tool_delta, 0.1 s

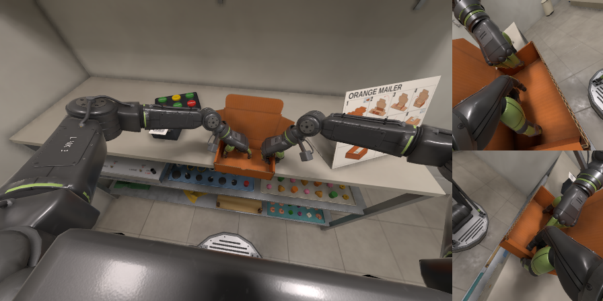R 181 520 324, 18 98 -3, -97 18 18, 0, tips 15 34 123, 17 52 122, 7 45 62, -10 43 56, -22 42 51. L 50 538 363, 1 100 0, -100 1 6, 60, tips 14 6 124, 13 -96 125, 6 -44 69, -10 -41 62, -21 -40 56. Base. Head 8 54. Camera 1413, 0 80 59, 100 0 0

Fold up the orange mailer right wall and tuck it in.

R500502506494500500499t502527490i504478487m500499501r500500500l500500501 L504502516499501501485t500492501i501505501m500500501r500500500l500500500 B500500500
